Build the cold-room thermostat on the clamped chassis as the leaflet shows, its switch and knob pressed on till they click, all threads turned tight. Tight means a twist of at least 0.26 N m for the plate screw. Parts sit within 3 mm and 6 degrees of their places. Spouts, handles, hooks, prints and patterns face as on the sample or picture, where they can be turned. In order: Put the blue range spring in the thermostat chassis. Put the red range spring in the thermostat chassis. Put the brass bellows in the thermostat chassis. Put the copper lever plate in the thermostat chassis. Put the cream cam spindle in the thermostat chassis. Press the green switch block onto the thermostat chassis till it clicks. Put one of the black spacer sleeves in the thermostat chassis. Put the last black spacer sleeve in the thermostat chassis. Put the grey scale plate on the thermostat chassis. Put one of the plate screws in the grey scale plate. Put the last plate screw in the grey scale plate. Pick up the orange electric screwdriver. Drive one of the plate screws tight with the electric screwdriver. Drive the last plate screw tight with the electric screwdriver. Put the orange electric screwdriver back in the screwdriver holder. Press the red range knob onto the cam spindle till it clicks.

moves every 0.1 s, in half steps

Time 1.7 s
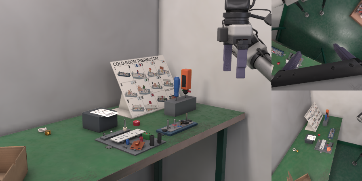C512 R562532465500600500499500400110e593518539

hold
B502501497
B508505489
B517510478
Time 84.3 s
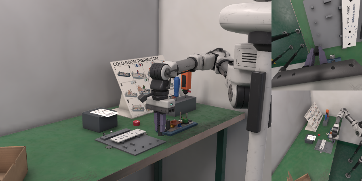C512 R520601554500600500428500570015e590540610

R537472558
R549482579
R555482589e611518487
R556482594
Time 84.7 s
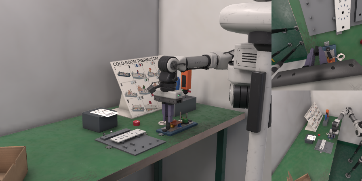C512 R530597570500600499428500570015e610542609

R556482594
R556482594503502500500
R558482592
R559480594
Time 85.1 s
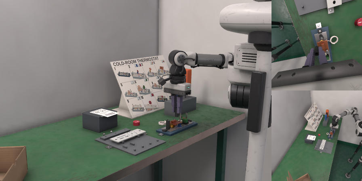C512 R542593589500600500429500570015e630545603

R556482594
R553482591
R549486582e544492472
R539502564e535478474
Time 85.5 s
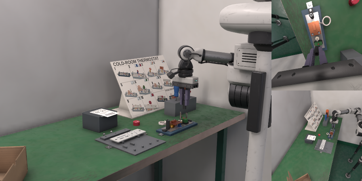C512 R553590607500600500429500570015e641546597

R528518544500500500500e523484481
R515526524
R506524511
R500516503
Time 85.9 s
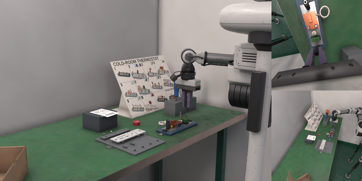C512 R556595612500600500429500570015e645545594

hold
hold
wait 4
R502506499
R502512499
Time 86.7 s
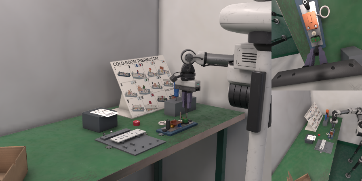C512 R556596612500600500429500570015e645545594

R500516500
R498514501
hold
hold
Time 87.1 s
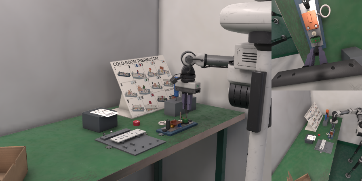C512 R556597611500600501429500570015e645546594

R501506502
R503502503
R500502503
hold
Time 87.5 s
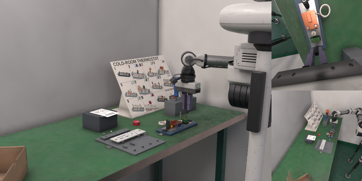C512 R556598612500600500429500570015e645546594

R497500500
R499500498
hold
R500500497
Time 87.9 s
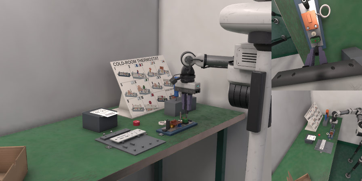C512 R556598612500600500429500570015e645546594

R503500497
hold
R503500500
R501500502
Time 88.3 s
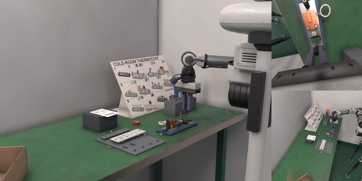C512 R556598612500600500429500570015e645546594

hold
R500502500
hold
R499504498
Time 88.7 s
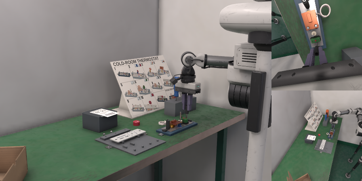C512 R556598612500600500429500570015e645546594

hold
hold
hold
R500508500
R500518500
